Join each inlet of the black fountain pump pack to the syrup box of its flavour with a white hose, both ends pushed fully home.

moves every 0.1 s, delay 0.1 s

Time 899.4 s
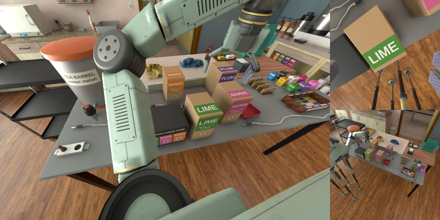C548 R549552336497600507593506465120e471530318

hold
R500500502501500499500
R499500506502500499500
R497500514504501497500
R496500523507501495500
R493500532509502494500
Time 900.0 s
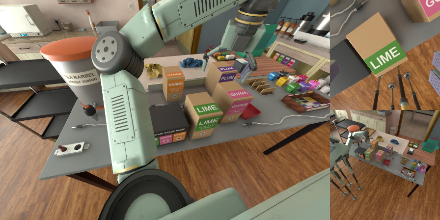C548 R549552340500599512593504464120e470531318

R492500540510502494500
R491500547510502495500
R490501552509502496500
R489501553508502497500
R489500552507502498500e500510506
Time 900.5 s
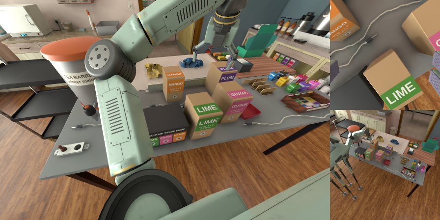C548 R544552363509596527592502461120e464535319

R491500547506502499500
R493500538505502500500
R494500528504501500500
R496500517
R499500510
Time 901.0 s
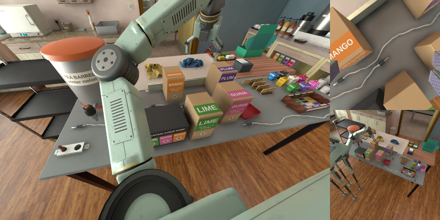C548 R540552383511593534591504459120e465539321

hold
R500500500501500500500
hold
hold
R501500500
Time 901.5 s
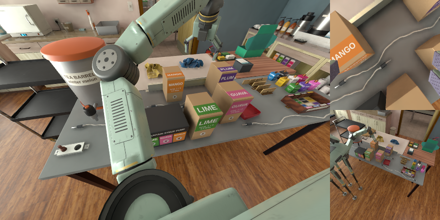C548 R539552385512593535591504459120e465539321

R503501500500500499500
R506502499499500497500
R510503498499500495500e499501500
R515504497498500493500e497499498
R519504495498500490500e496499498
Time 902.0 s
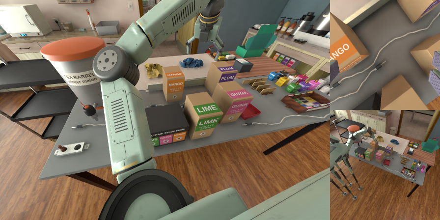C548 R543553385516593534591499459120e465539322

R522504494497500488500e496501499
R525505492495499486500e496501499
R528504491494499485500e495500498
R531503489493498483500e495500498
R534501487491497480500e494501498
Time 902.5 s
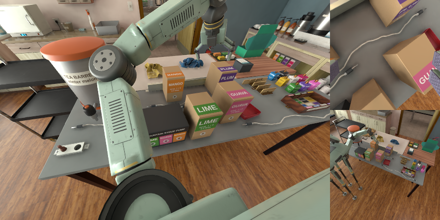C548 R556555381537589527589475462120e463539321

R536499485488495478500e493501498
R536496485486494477500e493501498
R535493485484493476500e492501497
R534490487482491474500e491502497
R532486489479488472500e490502497
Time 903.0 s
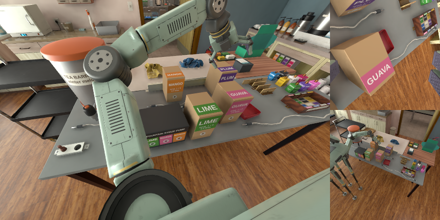C548 R575554373568572514573434482120e461539320

R528482493476486472500e490502497
R524479499473485471500e491501496
R518477506471483471500e490502496
R512474513469481470500e489503496
R505471518469480470500e490502496
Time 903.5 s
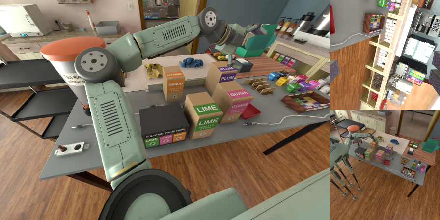C548 R587543373593535512529411535120e456539317

R498466522469479469500e489501494
R492460522469479468500
R486457522469479467500
R480457521470480467500
R473462521471481467500
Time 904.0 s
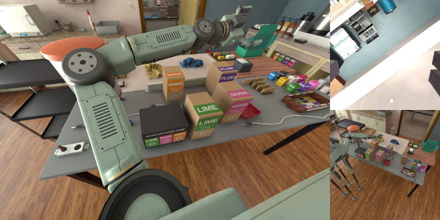C548 R584524384591494540463449577120e451538314

R466470521470481467500e490499493
R460481521471481467500e490498492
R456491519471480468500e491497492
R453500516472479469500e492497493
R450509513473478470500e492497493
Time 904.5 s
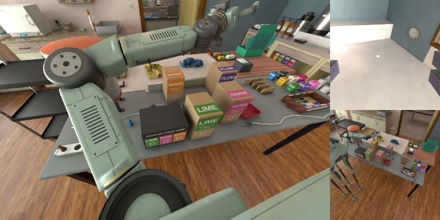C548 R564513394561480577427525564120e446537310

R447517511474478471500e493498493
R443524510472477471500e494500494
R439530510470475470500e495502497
R443534509470475472500e497504501
R449536506469477474500e498506503
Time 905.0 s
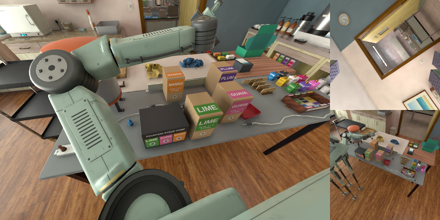C548 R534525399517505598443582506120e441537306

R458537500470480477500e499508504
R466536493471482479500e499508504
R472535488472484481500e500508504
R478532483473486484500e500507504
R483529479474488486500e500507504
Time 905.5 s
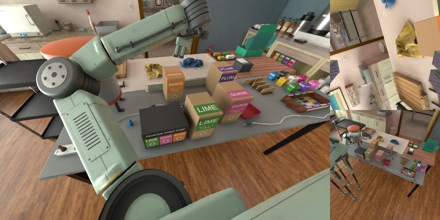C548 R515543396497553585486584447120e440541308

R487524476476490488500e500506504
R490520475477492489500e500506504
R492516476479493491500
R494513477482494493500
R496510478484496494500
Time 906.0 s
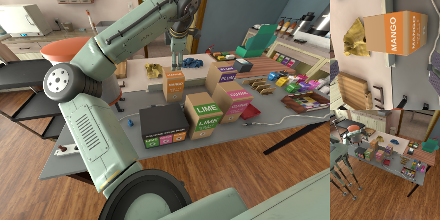C548 R509555383499583556512555418120e439545309

R497507481486497495500
R498505484488498496500
R498504487491498498500
R498502490493499498500
R499501494496499499500
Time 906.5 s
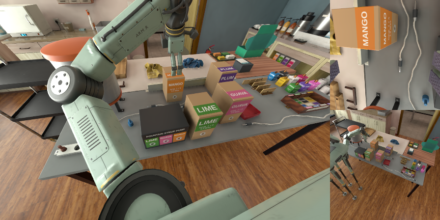C548 R507558374503593537519536409120e439547310

hold
hold
hold
hold
R497503500500500500460e497499497
R493508501499501500460e493497492
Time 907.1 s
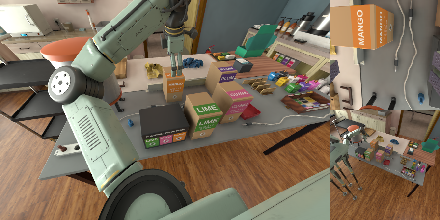C548 R507559373504594535520533408120e439547310

R486516502499501501460e488498488
R480523503499501502460e484507489
R474532503499501503460e481516490
R470539504498501504460e480519489
R470543505496501505460e483507485
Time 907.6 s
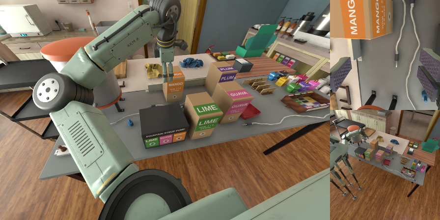C548 R497570374501594533517532407089e432549305

R473545505494502506460e488505489
R479546506491502507460e498507501
R485548507488501508465
R490548508486501509500
R493548508486501509500e518511522
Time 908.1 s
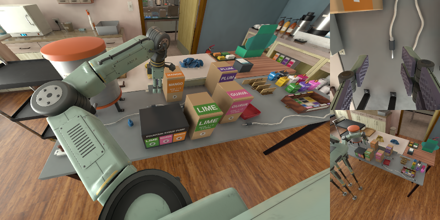C548 R486595377490598518512519402043e428554304

R495540507487501508500e519500518
R496531505490501507500e517495514
R497521504493500505500e513499511
R498513502496500503500e507504507
R499506501e503502503
